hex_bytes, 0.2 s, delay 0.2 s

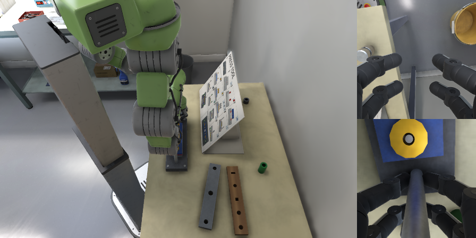R -49 882 739, 0 100 0, -99 0 11, 10, tips 18 -12 147, 18 13 146, -18 6 144, -18 -6 144. L -85 778 1091, 0 100 0, 17 0 99, 33, tips 19 25 147, 18 -24 146, -18 -24 147, -18 24 146. Base. Camera 927, -4 77 64, 100 5 0

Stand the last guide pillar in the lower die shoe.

7A58057F07F86FB802DFC8007E680480081F80580081A8058007E5805800800800800800800BD2800800800800800800800800800800800800800800800
